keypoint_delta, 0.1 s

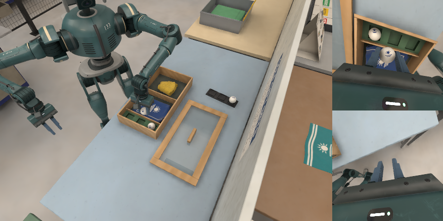R -542 838 528, 32 91 -26, -62 0 -78, 26. L -133 885 671, 0 100 -4, -90 1 43, 41. Base. Camera 1009, -1 80 61, 100 2 0

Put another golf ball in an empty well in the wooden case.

R500499500 L477499487510500505489501509 B500500500
